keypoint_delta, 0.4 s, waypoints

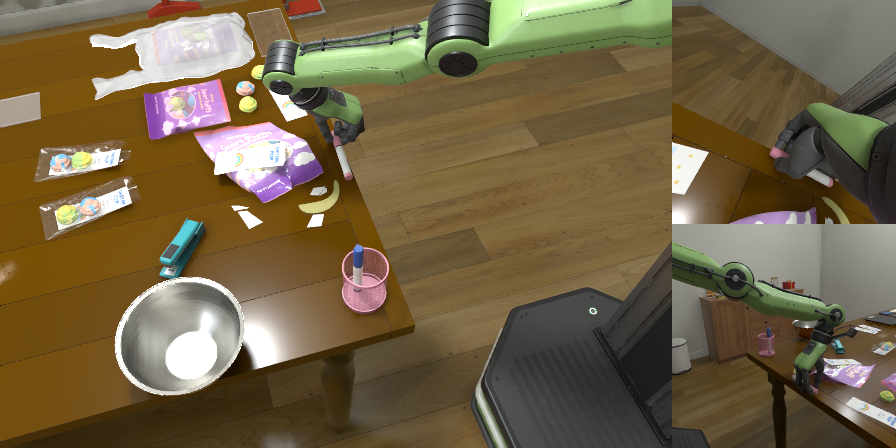R -10 824 806, -10 99 4, 97 9 20, 10, tips 15 35 124, 24 60 125, 6 61 125, -10 41 58. Camera 844, -1 81 59, 100 1 0

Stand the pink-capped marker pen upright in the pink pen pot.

R478462495499499493478499492t502519493i497490496m499491495r500501498
